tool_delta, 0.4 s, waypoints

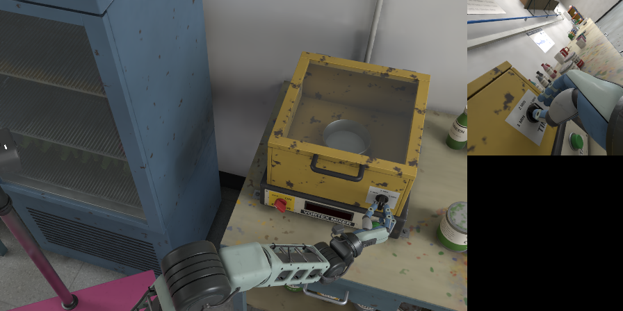R 342 1157 726, 33 0 94, 94 -5 -33, 15, tips 13 24 104, 17 52 107, 3 52 105, -10 51 103, -23 46 92. Camera 2147, -3 78 62, 100 4 0

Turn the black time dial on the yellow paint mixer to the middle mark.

R501500449500500500529t500486500i500516498m500515500r501516499l501523499
